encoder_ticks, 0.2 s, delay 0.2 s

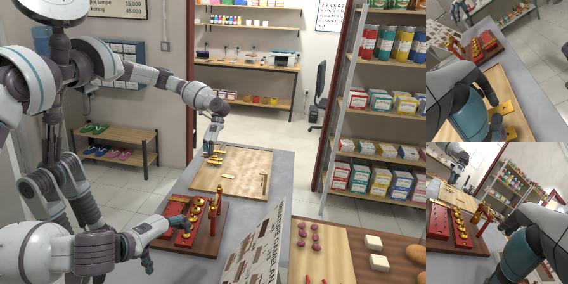R joints 22 50 -3 97 108 -66 -64, 620 -355 994, 22 43 -87, 37 79 48, 119, tips 21 -14 152, 30 130 154, 6 130 154. L joints 47 70 -49 105 106 -64 -66, 533 347 927, -2 -2 -100, -9 100 -2, 7, tips 24 -37 134, 27 -73 136, 9 -56 79. Torso joints 544. Base. Camera 909 -969 1620, -24 88 -41, 96 28 4
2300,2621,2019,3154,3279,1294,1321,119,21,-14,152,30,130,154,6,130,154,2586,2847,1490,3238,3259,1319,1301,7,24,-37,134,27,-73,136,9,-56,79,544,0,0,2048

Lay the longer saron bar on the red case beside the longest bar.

2299,2620,2018,3151,3279,1294,1319,119,21,-14,152,30,130,154,6,130,155,2617,2767,1457,3311,3140,1340,1473,0,25,-46,131,29,-64,132,9,-56,79,545,0,0,2048
